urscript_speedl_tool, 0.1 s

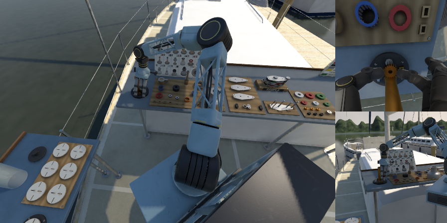R -184 715 790, -10 99 -8, -19 -10 -98, 28, tips 0 -29 158, 30 95 176, 0 23 160, -30 95 176. Base. Camera 770, 0 79 61, 100 0 0

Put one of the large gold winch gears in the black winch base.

speedl(in_tool([0.002, 0.000, 0.027, 0.00, 0.00, 0.00]), a=5)
rq_move(232)
set_thumb([0.000, 0.000, 0.000])
set_index([0.000, 0.000, 0.000])
set_middle([0.000, 0.000, 0.000])
set_ring([0.000, 0.000, 0.000])
set_base([0.000, 0.000, 0.00])
